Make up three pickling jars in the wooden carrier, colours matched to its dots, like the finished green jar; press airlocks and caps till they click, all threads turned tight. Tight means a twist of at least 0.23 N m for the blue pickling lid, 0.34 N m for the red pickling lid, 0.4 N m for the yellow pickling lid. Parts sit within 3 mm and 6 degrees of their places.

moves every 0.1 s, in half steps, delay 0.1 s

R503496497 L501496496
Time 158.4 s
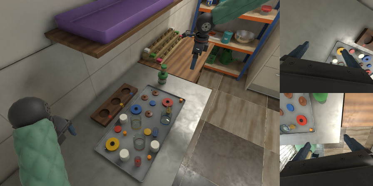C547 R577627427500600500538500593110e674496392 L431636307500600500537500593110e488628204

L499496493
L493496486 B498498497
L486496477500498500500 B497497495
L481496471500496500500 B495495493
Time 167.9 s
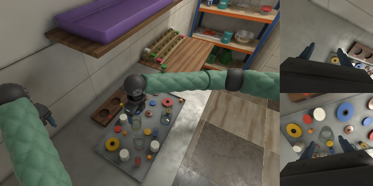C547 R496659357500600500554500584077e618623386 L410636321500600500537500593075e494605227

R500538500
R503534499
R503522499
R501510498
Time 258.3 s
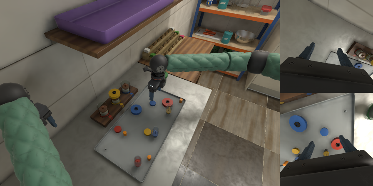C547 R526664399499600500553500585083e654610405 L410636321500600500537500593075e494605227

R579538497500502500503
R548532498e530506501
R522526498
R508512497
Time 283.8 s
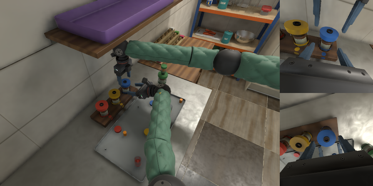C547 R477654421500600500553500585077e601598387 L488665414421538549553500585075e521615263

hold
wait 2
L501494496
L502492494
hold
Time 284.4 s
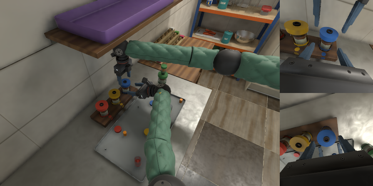C547 R477654421500600500553500585077e601598387 L488665414422538549553500585075e521615263

hold
hold
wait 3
R501496496500456500500e472488484 L496500500e518498520
R501496496500412500500 L487504506e524498527
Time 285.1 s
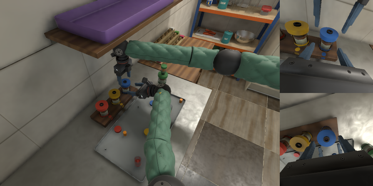C547 R477654421500600499550500587077e601598387 L488665414422538549553500585075e521615263

R501494496500394500500 L477508514e535500536
R501496496500392500500 L468516520e546502542
R501496496500392500500 L464516520502500501500e549502545
R501496496500394500500 L467514519
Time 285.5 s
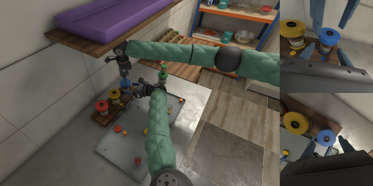C547 R478654421500600500474500597077e601594388 L482668418421537549553500585075e524614267

R500494496499394502500 L473508513
R500494496499392502500 L484504509500500500460
R501496496502392501500 L491500501500500500460
R502496494502392501500e472490484 L499496497500500500460
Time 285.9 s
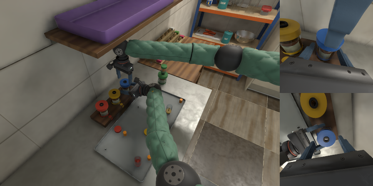C547 R477654421500600500413500550077e601593389 L476671422421537549553500585074e529614272

R501496496500392500500 L501494496500500500460
R501494498500400500500 L501494496500500500490
R501496496500436500500 L501494496500500500490
L501494496500500500490
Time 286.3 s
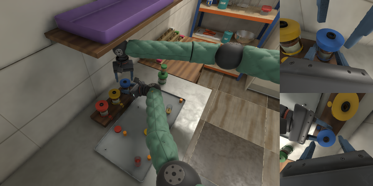C547 R477654421500600500403500478077e602591389 L476671422421537549553500585057e529614272

hold
hold
R501494496500500500500
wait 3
R503508499
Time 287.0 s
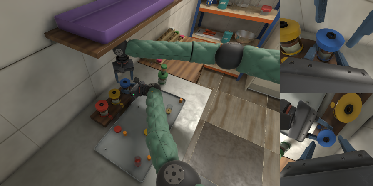C547 R477654421500600500404500474077e602591389 L476671422421538549553500585057e529614272

R503522499
R501528498
R501524496
R501514496
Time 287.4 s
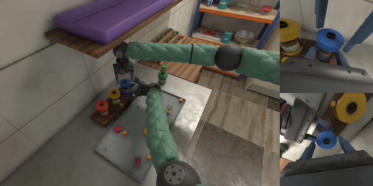C547 R477658421500600500404500474077e601593388 L476671422421538549553500585057e529614272

hold
hold
R502494494500500500486
hold
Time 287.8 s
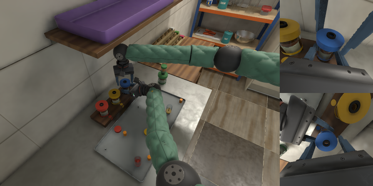C547 R477661421500600500404500474077e601594388 L476671422421538549553500585057e529614272

hold
hold
R501496496502508501500
R501496496502544501500e468500478
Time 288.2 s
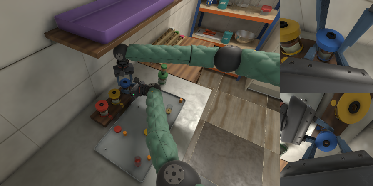C547 R477660421500600500403500474065e601594388 L476671422421538549553500585057e529614272

R501496496500584500500
R501496498500606500500
R501498496500610500500
R501496496500606500500e469508475
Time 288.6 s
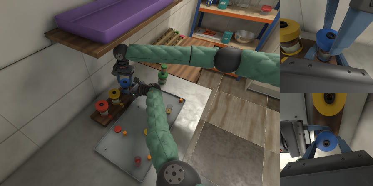C547 R477661421500600500406500534065e601595388 L476671422421538549553500585057e529614272

R501496496500608500500
R501496496500608500500
R501496496500608500500
R503498497502610501500e471510475
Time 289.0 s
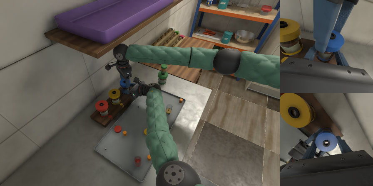C547 R477661421500600500459500591065e601597387 L476671422421537549553500585057e529614272

R503498497500608500500
R503496497500608500500
R501496496500606500500e467506474
R501496496500608500500
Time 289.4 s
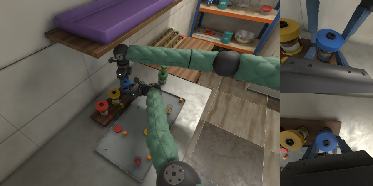C547 R478661421500600500537500593065e601599386 L476671422421537549553500585057e529614272

R501496496500608500500
R501498496500608500500 L501496496
R501498496500610500500e467506474
R501496496501608498500
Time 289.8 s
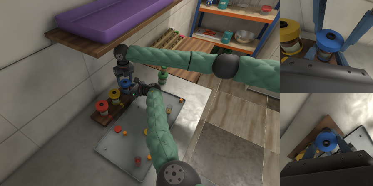C547 R477661421500600499592500538065e601602385 L476671422421537549553500585057e529614272

R501496496501608498500
R501498496500606500500
R501498496500606500500e472504474
R501498496500610500500
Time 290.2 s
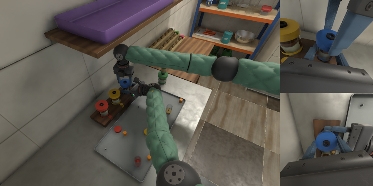C547 R477661421500600500592500461065e600604384 L476671422422538549553500585057e529614272

R501498496500610500500
R501498496500606500500e467504474
R501498496500600500500
R501496496500564500500
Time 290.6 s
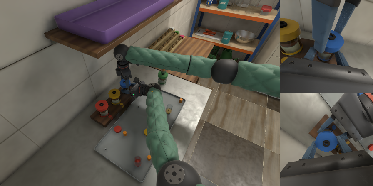C547 R478661421500600500536500407065e600607382 L476671422422538549553500585057e529614272

hold
hold
hold
R501496496500500500510
hold
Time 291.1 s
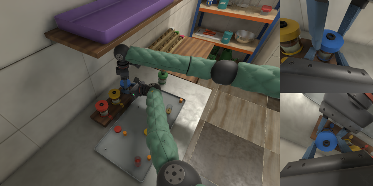C547 R478661421500600500518500402065e600608382 L476671422421537549553500585057e529614272

hold
hold
R500496496500476500500
R500496496500434500500
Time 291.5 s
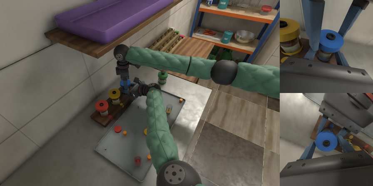C547 R478661421500600500519500402075e600608382 L476671422421537549553500585057e529614272

R501494496500404500500e474476490
R503494497500394500500
R503494499500392500500
R501496496500392500500
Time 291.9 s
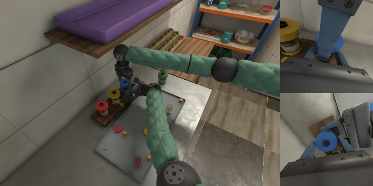C547 R477661421500600500578500438076e600605383 L476671422421537549553500585057e529614272

R501496496500394500500e473478487
R501496496500394500500
R501494498500392500500
R501496496498392499500
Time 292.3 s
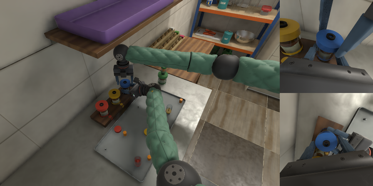C547 R477661421500600500599500512076e601602385 L476671422421537549553500585057e529614272

R501494496500390500500
R501494496499394502500e473482487
R501496496500394500500
R501494498500394500500
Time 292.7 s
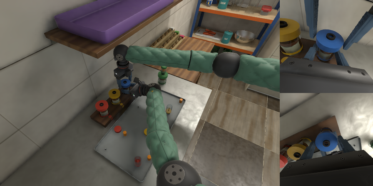C547 R477661421500600500561500580076e601600386 L476671422421537549553500585057e529614272

R502496494500392500500
R501496496500394500500
R501496496500390500500e468484483
R501494496500392500500
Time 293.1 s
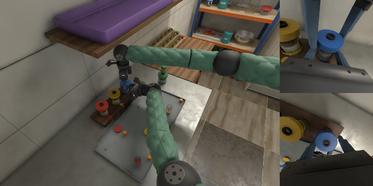C547 R477662421500600500485500599076e601599386 L476671422421537549553500585057e529614272

R503492499500392500500
R501498496500394500500
R501496496500390500500
R501496496500394500500e471490480
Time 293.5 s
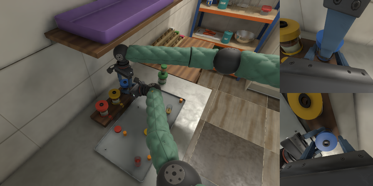C547 R477662421500600500418500558076e601596387 L476671422421537549553500585057e529614272

R501494496500392500500
R501494496500392500500
R501496496499418502500
R501496496499460502500
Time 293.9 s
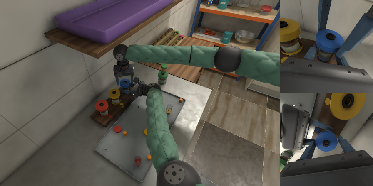C547 R477661421500600500401500483075e601594388 L476671422421537549553500585057e529614272

R501496496500488500500
hold
R501496496500502500486
hold
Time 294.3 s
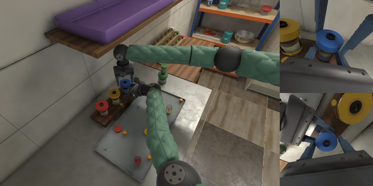C547 R477661421500600500404500473075e601594388 L476671422421537549553500585057e529614272

hold
hold
R501496496502524501500
R501496496502566501496e468502478
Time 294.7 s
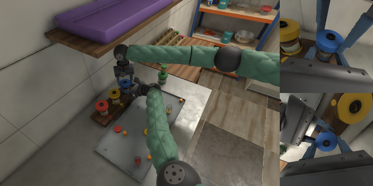C547 R477661421500600500403500476065e601594388 L476671422421537549553500585057e529614272

R501496496500596500500
R501496496500604500500
R501496496500610500500
R501496496500608500500
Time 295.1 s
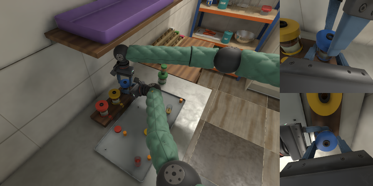C547 R477662421500600500410500543065e601595388 L476671422421537549553500585057e529614272

R501496496500608500500e467506474
R501496496500606500500
R501496496500608500500
R501496496500606500500
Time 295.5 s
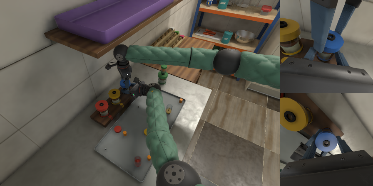C547 R477662421500600500469500595065e601597387 L476671422421537549553500585057e529614272

R501496496500608500500e467506474
R501496496500608500500
R501496496500608500500
R501496496500608500500
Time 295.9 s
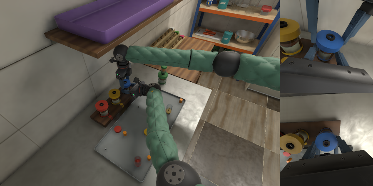C547 R477662421500600500545500589065e601599386 L476671422421537549553500585057e529614272

R501496496500610500500e467504474
R501496496500606500500
R501494496500606500500
R501496496500608500500
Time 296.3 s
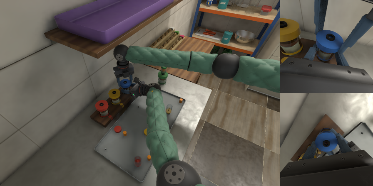C547 R478662421500600500596500528065e601602385 L476671422421538549553500585057e529614272

R501496496500606500500e467504474
R501496496500608500500
R501494496500608500500
R501494496500608500500
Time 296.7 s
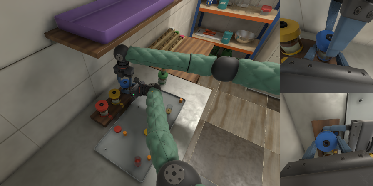C547 R477662421500600500587500451065e600604384 L476671422421537549553500585057e529614272

R501494496500608500500e468500477
R501496496500606500500
R501494496500586500500
R501494496500544500500
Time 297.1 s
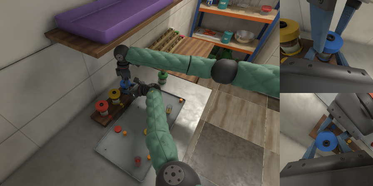C547 R477662421500600500529500404066e600607382 L476671422422538550554500584057e529614272

hold
hold
R501494496501504498511 L500494496500496500519
hold
